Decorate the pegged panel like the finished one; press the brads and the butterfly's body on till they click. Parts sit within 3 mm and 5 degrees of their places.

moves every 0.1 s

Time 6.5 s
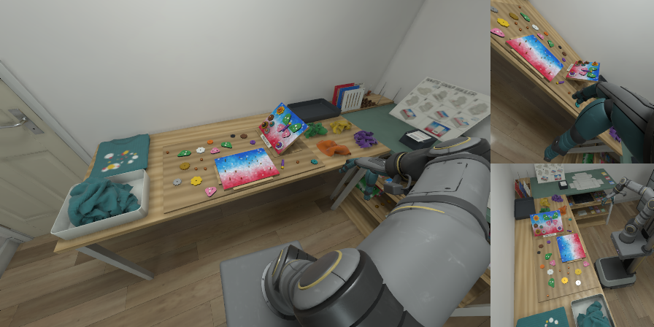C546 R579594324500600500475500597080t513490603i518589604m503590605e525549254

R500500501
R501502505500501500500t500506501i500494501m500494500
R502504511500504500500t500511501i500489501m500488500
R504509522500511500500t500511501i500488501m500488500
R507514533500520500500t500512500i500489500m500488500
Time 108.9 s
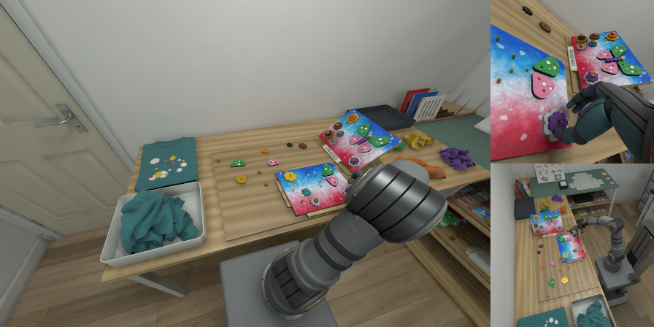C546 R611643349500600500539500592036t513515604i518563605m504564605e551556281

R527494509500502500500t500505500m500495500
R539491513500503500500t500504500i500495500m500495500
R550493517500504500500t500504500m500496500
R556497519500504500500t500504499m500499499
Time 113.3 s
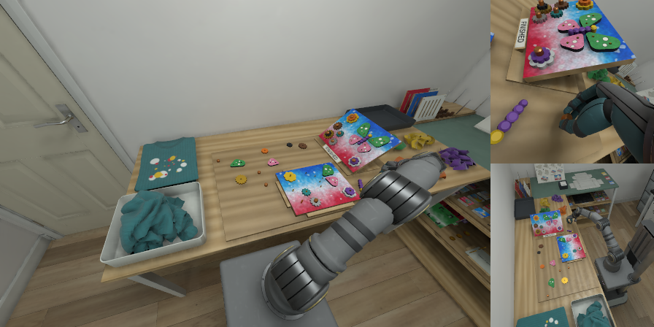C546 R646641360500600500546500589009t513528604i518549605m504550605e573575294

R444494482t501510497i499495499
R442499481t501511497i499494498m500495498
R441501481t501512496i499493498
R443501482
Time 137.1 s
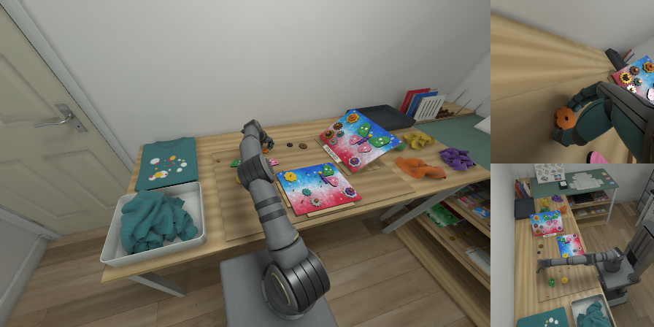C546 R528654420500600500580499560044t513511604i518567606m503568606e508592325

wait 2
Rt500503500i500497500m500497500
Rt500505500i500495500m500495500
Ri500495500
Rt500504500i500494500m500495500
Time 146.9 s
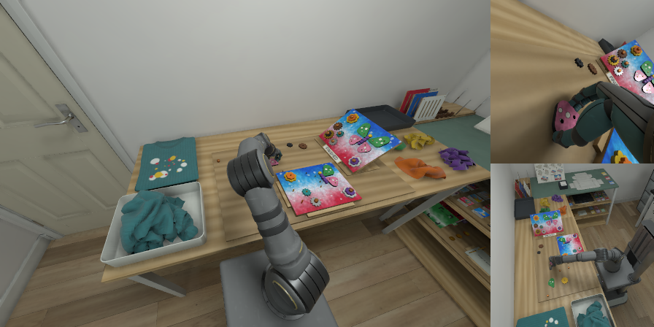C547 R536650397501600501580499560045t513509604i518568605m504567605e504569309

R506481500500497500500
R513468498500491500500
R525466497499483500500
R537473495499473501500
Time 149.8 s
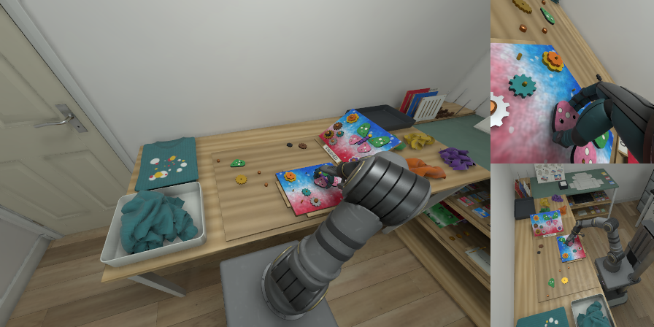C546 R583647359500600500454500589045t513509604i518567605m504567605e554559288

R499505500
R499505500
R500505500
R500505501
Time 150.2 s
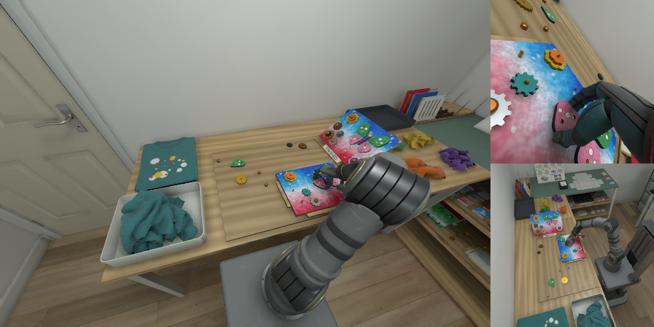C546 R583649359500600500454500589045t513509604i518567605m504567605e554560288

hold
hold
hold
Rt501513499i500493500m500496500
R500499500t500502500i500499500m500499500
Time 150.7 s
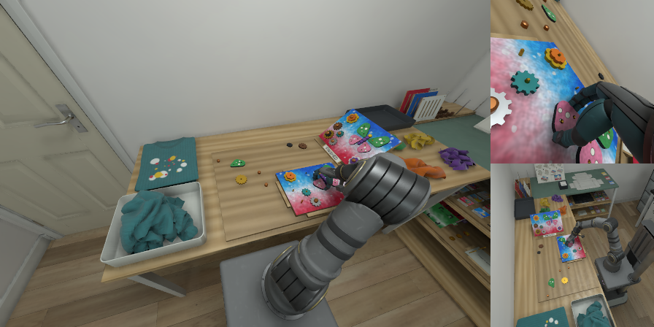C546 R583650359500600500454500589046t513509604i518567605m504567605e555560289

R500498500t500499500i500501500m500501500
R500496500t500499500i500501500m500501500
R500490501t500499500i500502500m500502500
R500484501t500498500i500502500m500503500
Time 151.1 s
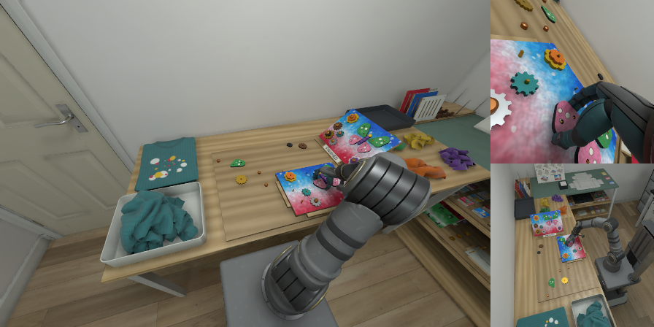C546 R583649359500600500454500589050t512507605i518570605m504569605e554560288

R500486500t500496500i500504500m500504500
Rt500498500
Rm500502500
hold
Rt500501500m500501500
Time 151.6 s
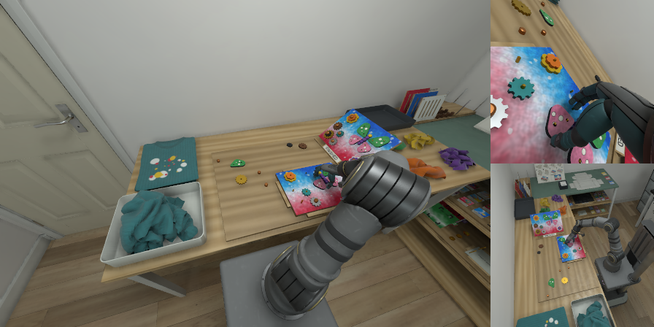C546 R583645359500600500454500589056t512504605i518573605m503573605e553559287

R499500501t500503500i500498500m500497500
R493499503t500508500i500492500m500491500
R485498505500499500500t500512500i500489500m500488500
R472495509500498500500t500511500i500488500m500488500
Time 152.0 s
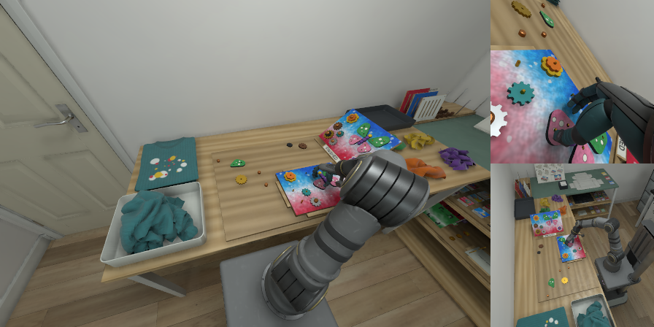C546 R580645360500600500453500588038t512513605i518565606m503563605e552558287

R460491514500498500500t500511500i500495500m500495500
R448489517500497500500t500503500i500494500m500495500
R443490519500497500500t500503500
R440494519500497500500i500497499m500498499
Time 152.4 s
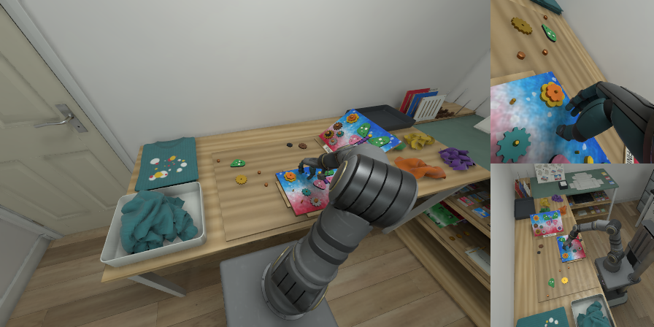C546 R566642365500600500451500587026t513519605i518558606m503558605e545556286

R439498519500497501500t501509498i499494498m500497499
R438501519t500502500i500498500m500499500
R438503519500498501500t501507498i500495499m500498499
R439504520500498500500t500498501i500502501m500501501
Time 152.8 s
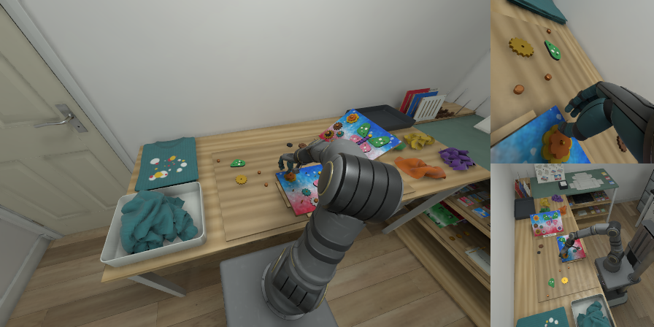C546 R542642372500600500448500585016t513525604i518553604m504555604e541555287

R439505520
R441507519501498500500m500501501
R446510517
R459513513
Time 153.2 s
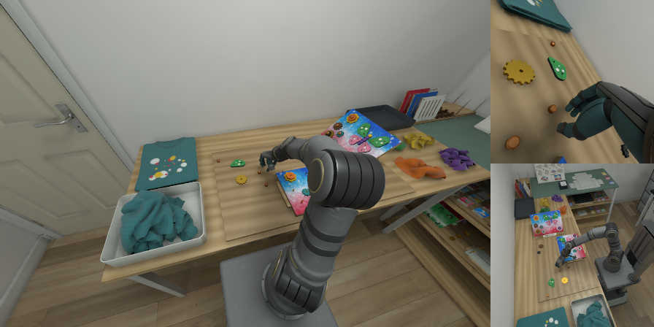C546 R524644378500600500447500585021t513522605i518556605m503557606e538556291

R473514509
R487510505
hold
hold
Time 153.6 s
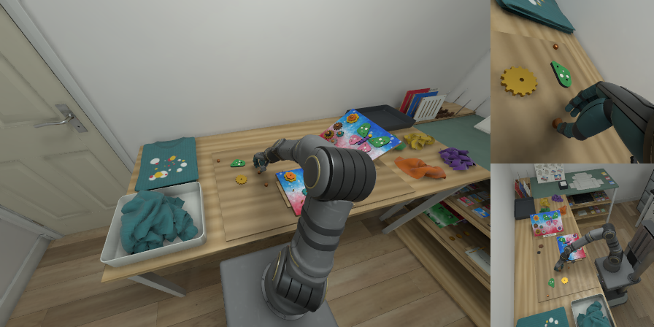C546 R517648380500600500446500584021t513522605i518556605m503557606e538558295

hold
hold
R500503500
R501507500
R501511500
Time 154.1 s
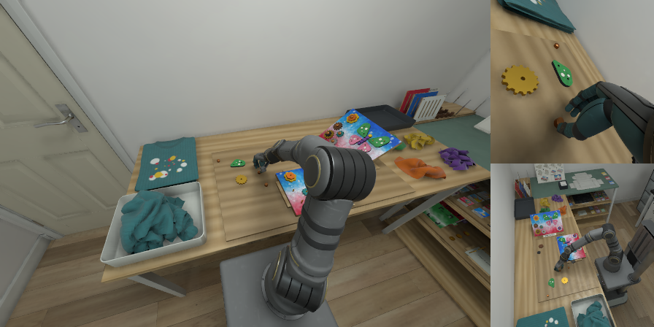C546 R517650380500600500447500585021t513522605i518556605m503557606e538558295

R501513501
R500512500
R500510500499499500500
R500507500
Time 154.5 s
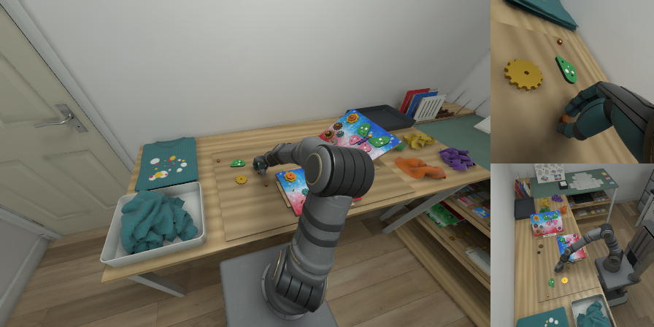C546 R517654380500600500446500584021t513522605i518556605m503557606e540559298

hold
hold
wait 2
Rt500507500i500495500m500494500
hold
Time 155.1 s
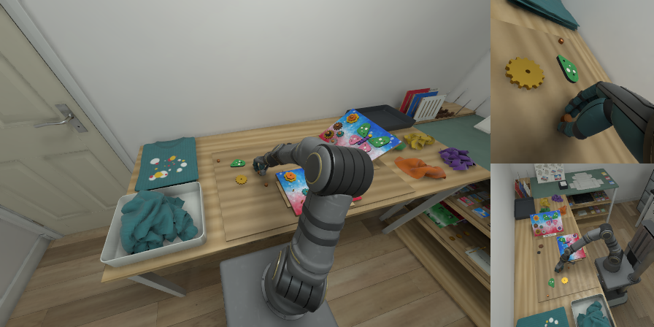C546 R517654380500600500446500584016t513525605i518554606m504554606e540560298

Rt500506500i500494500m500494500
Rt500506500i500494500m500494500
Rt500501499i500494499m500499499
Rt500506498i500498499m500498499
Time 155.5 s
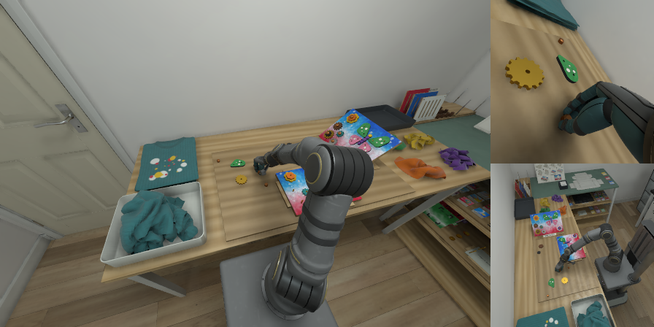C546 R517654380500600500446500584010t513527605i518549606m503551606e540560298

Rt501511496i500496498m500497498
Rt501514496i500495498m500496498
R501496500t500510497i500495498
R501489500
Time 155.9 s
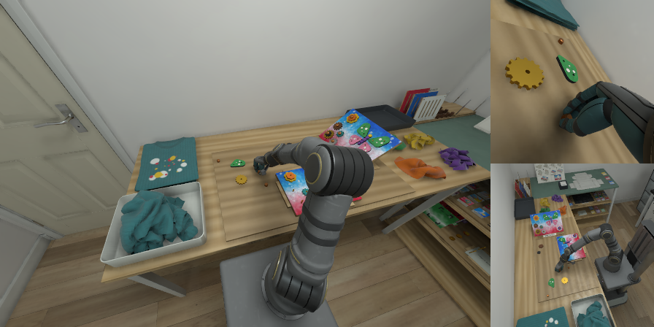C546 R517654380500600500446500584008t513529605i518549605m503551606e540560298

R506477497500499500500i499495498
R515464491500496500500
R528462482500491500500
R542473473500486500500
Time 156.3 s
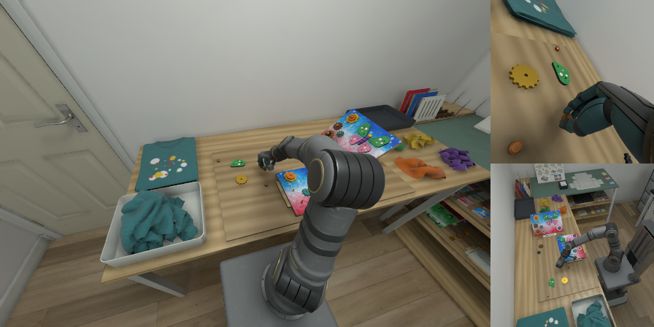C546 R522644378500600500442500582008t513529605i518550605m503551606e538556291

R552487466500484500500t500511497i500494498m501495498
R557497463500483500500t501512496i500493498
R559501461500484500500m501494498
R559503461499485500500
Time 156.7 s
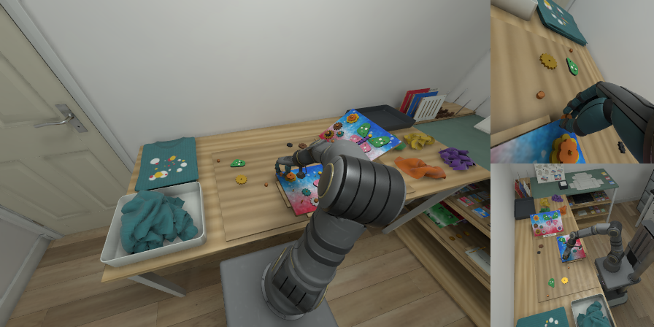C546 R543641364500600501426500568008t513529605i518549605m504551606e540555285

R559503461499487500500
R558502463499488500500i499493497
R550504467499490500500
R537507476499493500500
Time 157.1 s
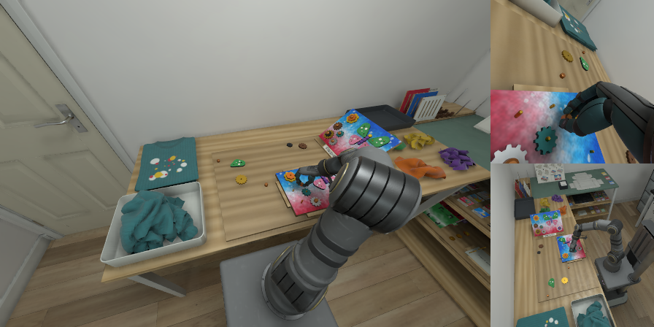C546 R561642351500600500418500557008t513529605i518549605m504551606e545555284

R523508485500496500500
R511506493
hold
hold
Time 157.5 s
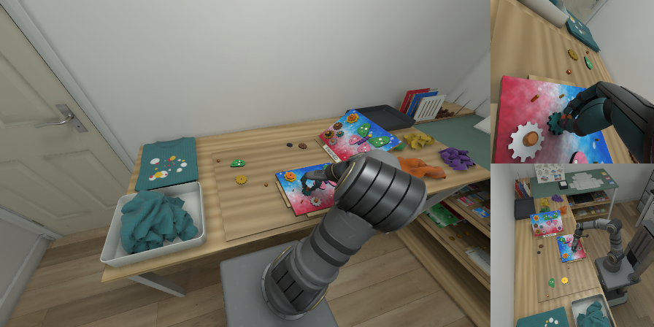C546 R565644348500600500416500555008t513529605i518549605m504551606e547556284

R500500501499500500500
hold
hold
R500500500
R500501500502500500500
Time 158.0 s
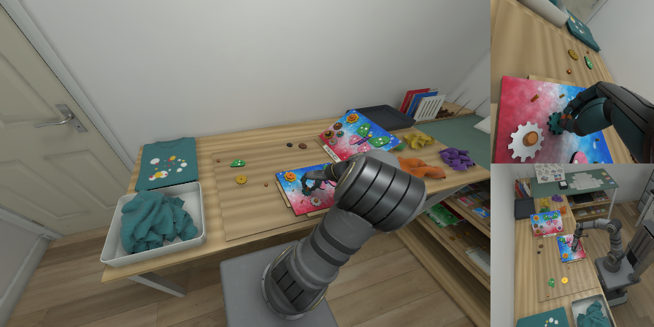C546 R565644348500600500416500555008t513529605i518549605m504551606e547556285

R500503499505500499500
R500504499506500499500
R500505499
R500505500502500500500
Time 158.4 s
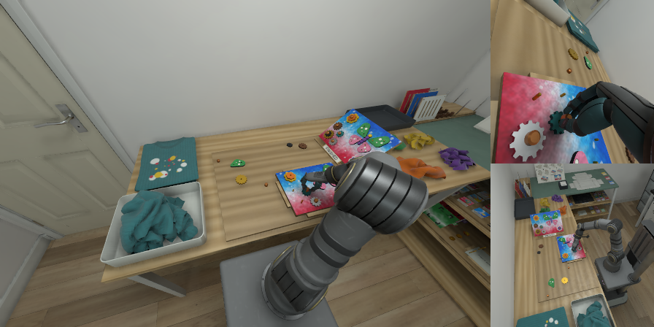C546 R565645348501600505416498555008t513529605i518549605m504551606e547556284

R500506501
R500506501
R500506501
R500504500
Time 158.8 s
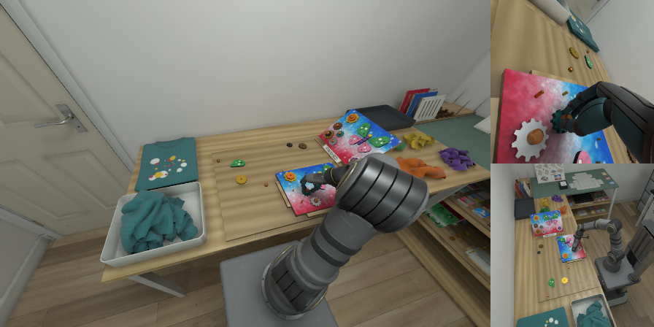C546 R565647348500600506416497555008t513529605i518549605m504551606e548556284

hold
hold
hold
Rt500506498i499497499m500497498
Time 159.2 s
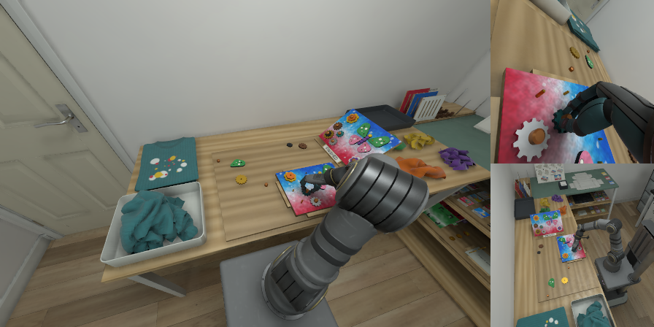C546 R565648348500600506416497555008t513529605i518549605m504551606e548556284

Rt500499500i500499500m500499500
R500499501i500501500m500501500
R500497501t500499500i500502500m500502500
R500496501498500500500t500499500i500502500m500503500
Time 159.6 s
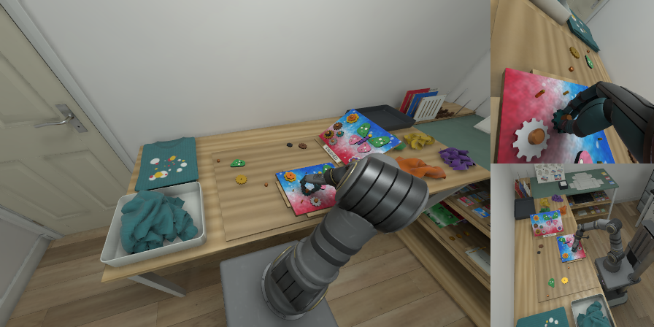C546 R565647348500600506416497555012t513527605i518551605m504552606e548556284

R500495501495500500500t500498500i500503500m500503500
R500494501494500500500t500495500i500506500m500504500
R500493501i500504500
R499493502
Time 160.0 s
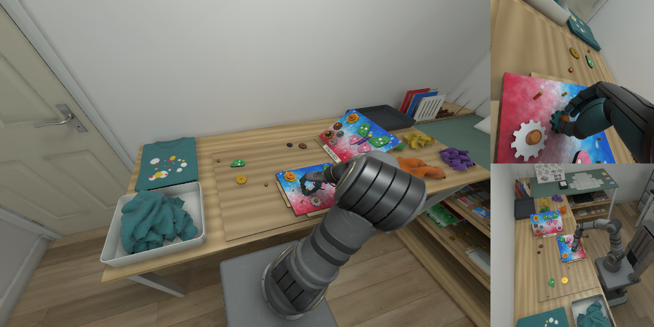C546 R565645348500600500416500555020t513523605i518556605m504556606e548556285

R498494503
R496496504m500500499
R495497505i500501500
R495498505t499500500
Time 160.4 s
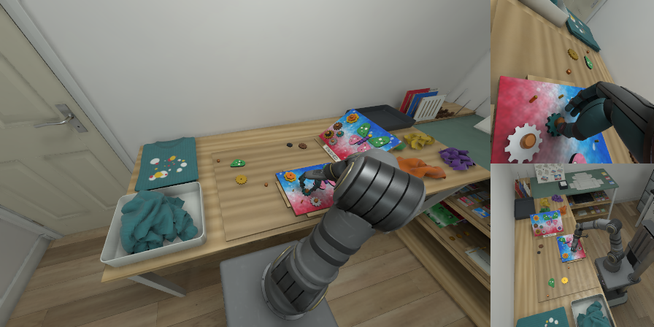C546 R564644349500600500416500555022t513522605i518556605m504557605e547556285

R495499505
R495500505
R495501506
R495501505
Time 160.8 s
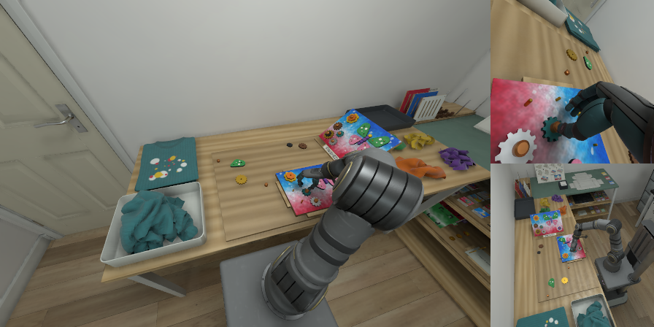C546 R563644351500600500416500555022t512522605i518557605m504557605e547556285

R496502504
R497503503
R498505502
R499506501
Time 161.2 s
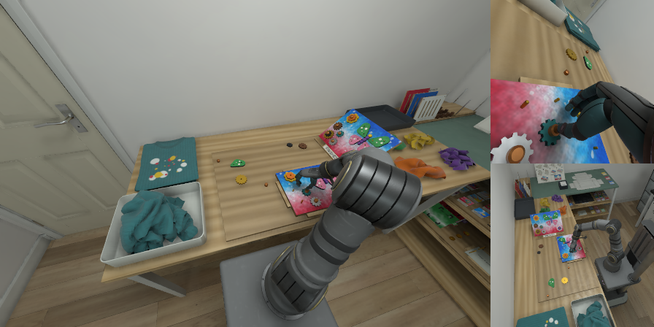C546 R562645352500600500416500555022t512522605i518557605m504557605e547556286

R500506501
R500508501
R500510501
R500512500
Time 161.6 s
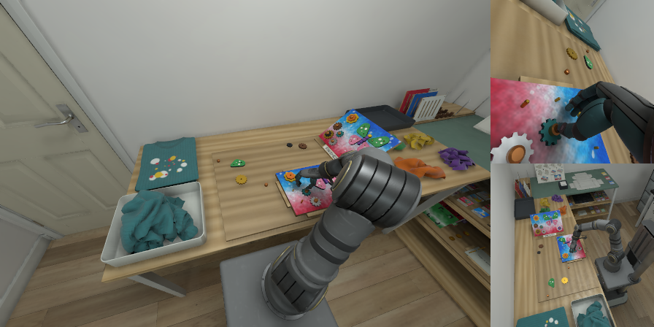C546 R562641352501600500416501554021t513523604i518557605m504557605e549552286

R500514501t500499500
R499516501
R499518501
R499500501
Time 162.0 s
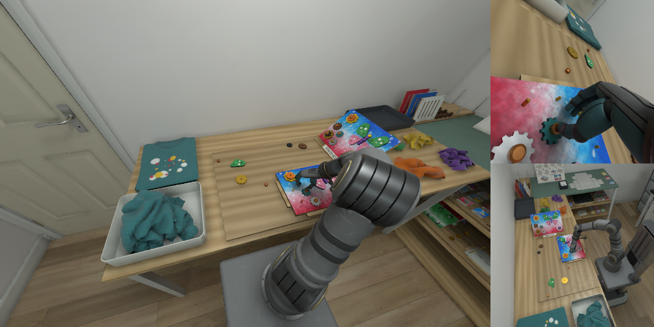C546 R563641353502600500416502555021t513523603i518557605m504557605e549552287

Rt500498502
hold
hold
hold
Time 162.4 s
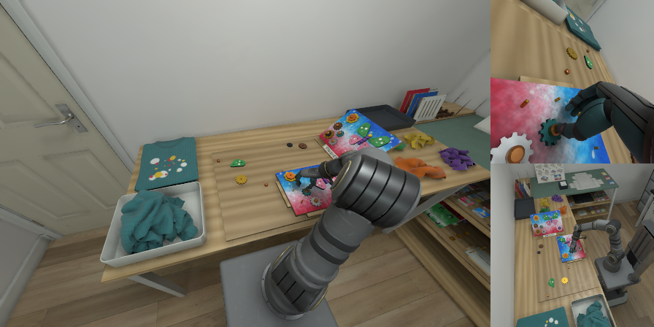C546 R562645352501600500417501555022t513522605i518557605m504557605e547557286

hold
R500499500500500501500t500493500i500506500m500506500
R499496500t500485500i500511500m500511500
R499490500t500478499i500515500m500516500
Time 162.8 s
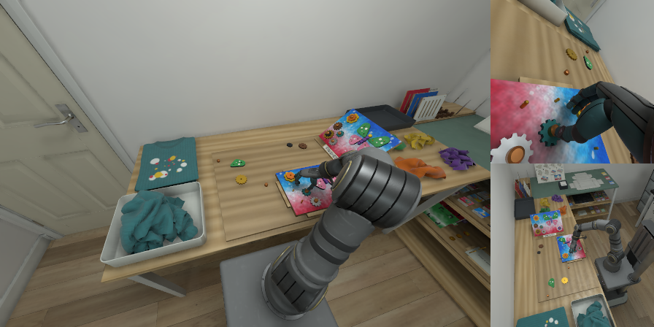C546 R561644352500600500416500555039t513513605i518565605m504564605e547557286

R496483501t500485499i500514500m500514500
R483478505500499500500t500493499
R466476510500498500500t500499500
R450482513500498500500
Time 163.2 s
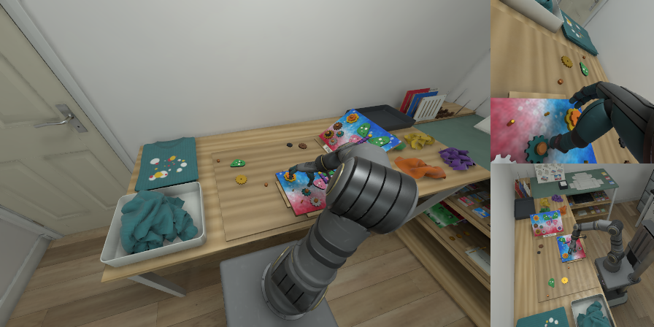C546 R554637354500600500416500554061t513502604i518576605m504576605e543555283

R441491516500498500500
R435500517500498500500
R434504517500497500500
R434506517
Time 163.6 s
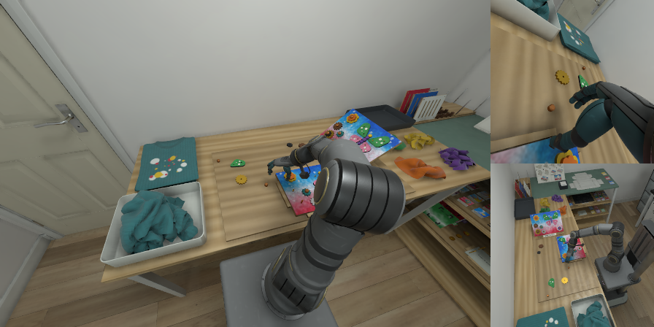C546 R532637360501600500414501552061t513502604i518576605m504576605e537554282

R434507517500498501500
R434508517500498501500
R435509517
R439514516
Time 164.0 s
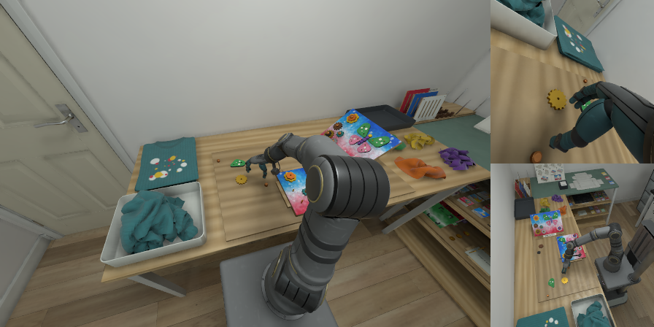C546 R510640366500600499413501550061t513502604i518576605m504576605e536555287

R445519514501499500500
R460523511
R475522507
R489515503
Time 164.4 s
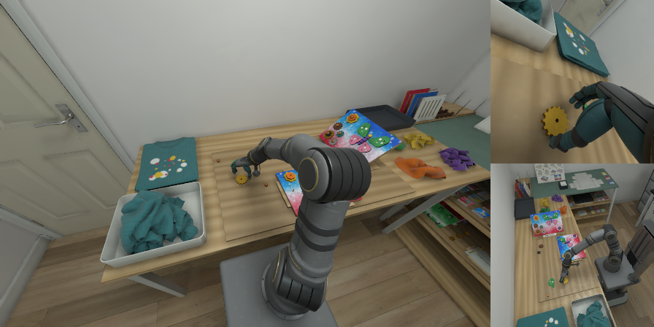C547 R497643369501600500413501548061t513502604i518576605m504576605e537553294

hold
hold
hold
R501504501500500501500
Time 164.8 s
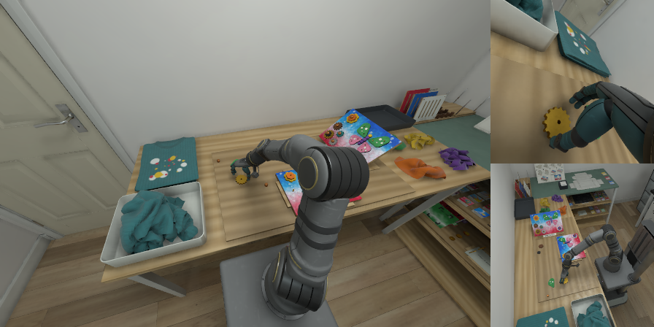C546 R496648369500600500413500549061t513502604i518576605m504576605e536558296

R501508501500500502500
R501512501
R501514500501500501500
R501513500
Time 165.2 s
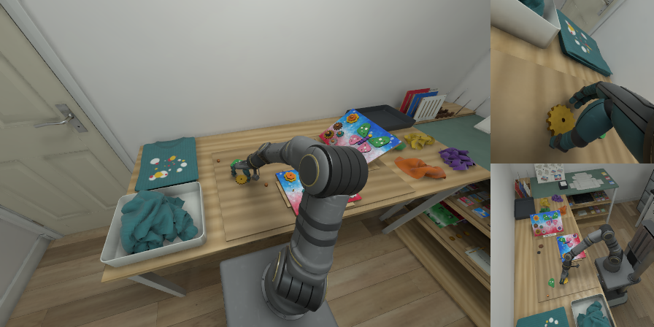C546 R496652369499600500413499549061t513502604i518576605m504576605e537559298

R501511500
R500508500
hold
R500502500
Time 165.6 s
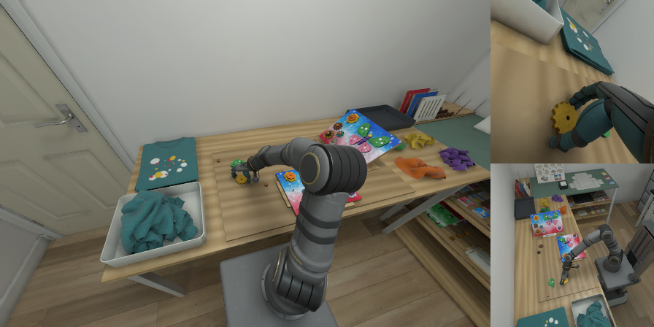C546 R496655369499600501413499549061t513502604i518576605m504576605e538560300

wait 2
Rt500504500i500497500m500497500
Rt500506500i500495500m500495500
Ri500495500m500495500
Rt500506500i500495500m500495500
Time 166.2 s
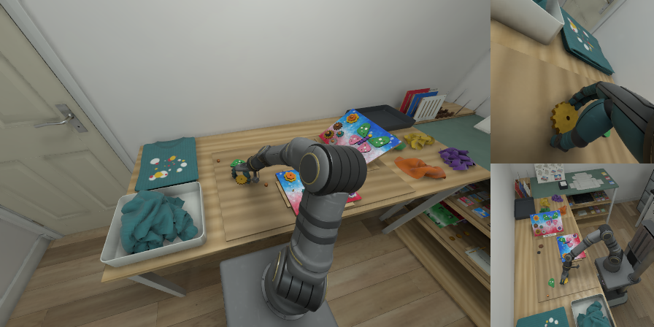C546 R496655369499600501413499549055t513504604i518572605m504572605e538560300

Rt500506500i500495500m500495500
Rt500506500i500495500m500495500
Rt500501500i500498500m500498500
Rt501509500i499496500
Rt501517499i499492499m500497499
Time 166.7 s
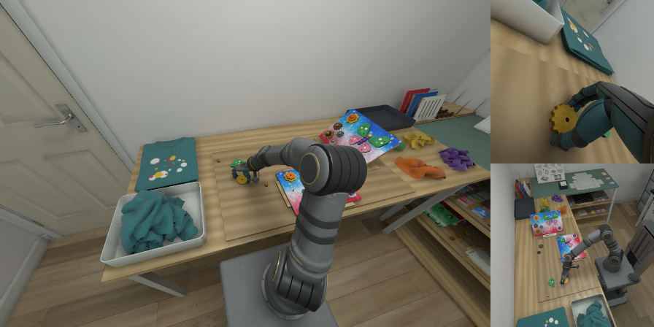C546 R496655369499600501413499549050t512505604i518568605m504568605e538560300

Rt501523498i499488499m500495499
R500500501m500494499
R500494501t501522497i500487498m500493499
R501486500
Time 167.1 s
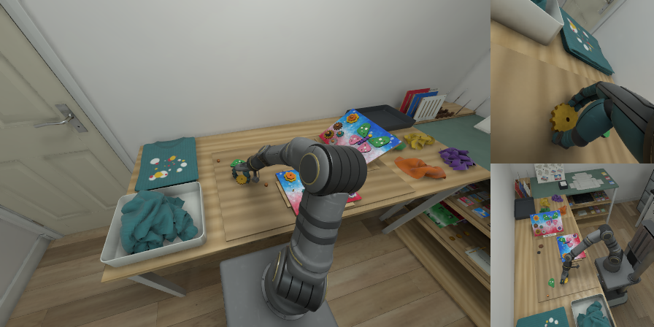C546 R496654369499600501413499549047t512508604i518567606m503568605e538560299

R506472498m500492499
R513462494
R526461487499500500500
R539468480499499499500
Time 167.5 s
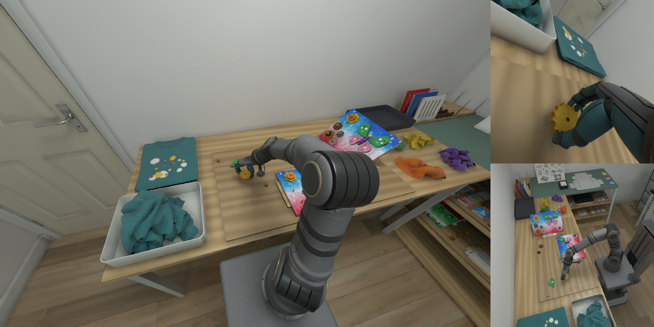C547 R502638366499600501412499548047t512508604i518567605m503568605e537552291

R549481475
R554492472
R556499471
R557502470
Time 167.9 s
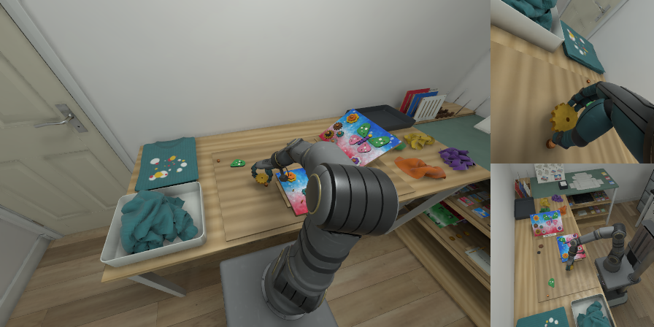C546 R520639357500600501412499548047t512508604i518567605m503568605e534553281

R557503470
R557504470
R557503470
R557502471
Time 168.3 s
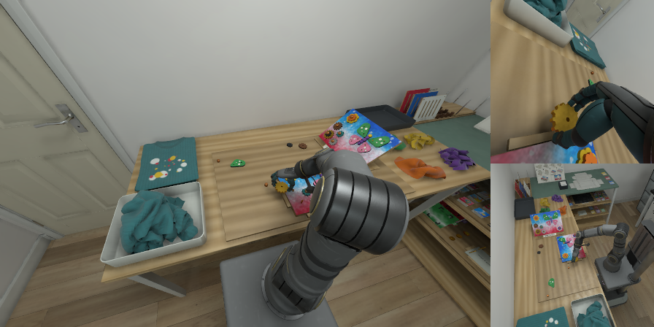C546 R539640346499600501412499548047t512508604i518567605m503568605e534553277

R555502472
R550504474
R539507479
R527508486
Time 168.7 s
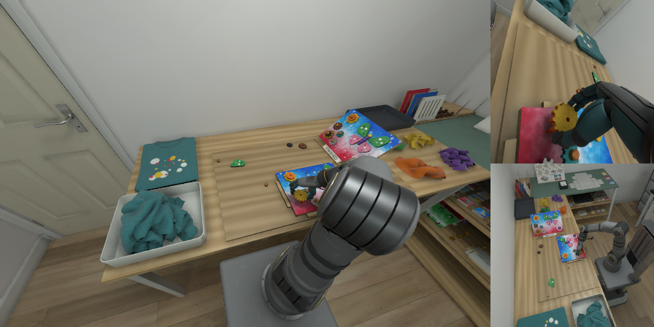C546 R555641338499600501412499548047t512508604i518567605m503568605e537553277

R515507493
hold
hold
R500500500
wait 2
